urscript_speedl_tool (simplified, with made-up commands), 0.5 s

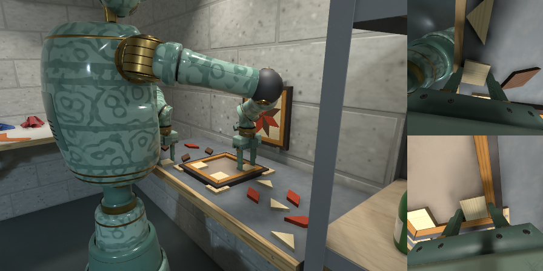R 162 382 948, 0 100 0, 82 0 58, 58. L -175 393 1049, 0 100 0, 86 0 51, 54. Base. Camera 1275, -1 26 96, 100 2 0

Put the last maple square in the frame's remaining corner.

right: speedl(in_tool([-0.024, -0.013, -0.031, 0.00, 0.00, 0.01]), a=5)
right: rq_move(121)
left: speedl(in_tool([-0.003, 0.005, -0.051, 0.00, 0.00, 0.04]), a=5)
left: rq_move(135)
set_base([0.000, 0.000, 0.000])
